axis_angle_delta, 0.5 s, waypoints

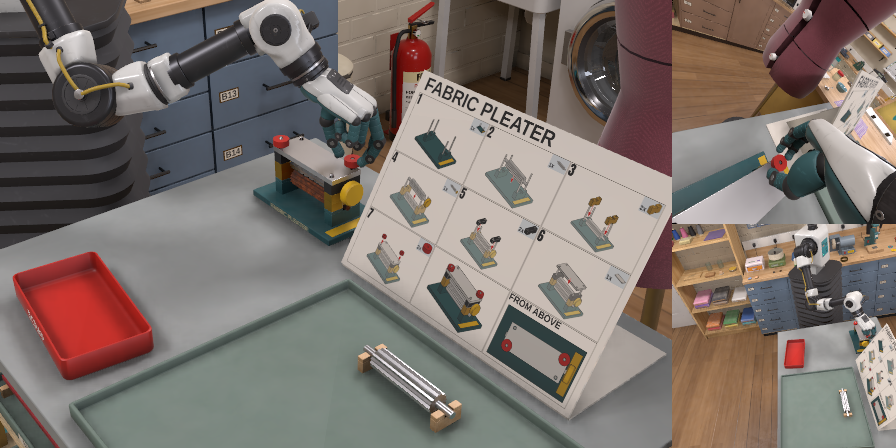R 528 -415 120, 0 0 -100, 95 -32 0, 25, tips 23 28 124, 24 70 126, 5 67 125, -10 40 60, -22 39 55. Base. Camera 428 -1702 786, 5 85 -52, 100 -6 0

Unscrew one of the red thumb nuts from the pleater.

position: 0.2 0.1 -0.4; rotation: -0.01 0.00 -1.00 24.4; gripper: 1.9; thumb: -0.8 0.5 0.1; index: -0.1 -0.8 -0.1; middle: 0.1 0.3 0.0; ring: 0.0 0.0 0.6; little: 0.1 0.0 0.5
base: 0.0 0.0 0.0
